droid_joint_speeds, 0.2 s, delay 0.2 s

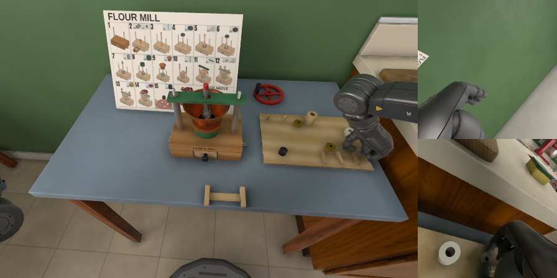R joints 110 48 -125 90 -99 97 -28, 481 -406 806, 0 0 -100, -36 -93 0, 8, tips 18 30 107, 18 62 108, 6 44 66, -10 41 59, -21 41 53. L joints -36 50 26 133 -103 -57 -41, 309 441 1122, 0 0 100, -97 -26 0, 96, tips 15 11 123, 21 -104 125, 4 -105 125, -12 -105 122, -28 -103 103. Torso joints 212. Base. Head 4 45. Camera 132 5 1291, 61 4 -79, 6 -100 -1

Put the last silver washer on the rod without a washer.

[0.16, -0.01, 0.04, 0.26, -0.07, 0.08, -0.15, 1.00, 0.000, 0.000, 0.000, 0.000, 0.000, 0.000, 0.000, 0.000, 0.000, 0.000, 0.000, 0.000, -0.002, 0.005, -0.005, 0.00, 0.00, 0.00, 0.00, 0.00, 0.00, 0.00, 0.00, 0.000, 0.000, 0.000, 0.000, 0.000, 0.000, 0.000, 0.000, 0.000, 0.000, 0.000, 0.000, 0.000, 0.000, 0.000, 0.000, 0.000, 0.000, 0.00, 0.00, 0.00]
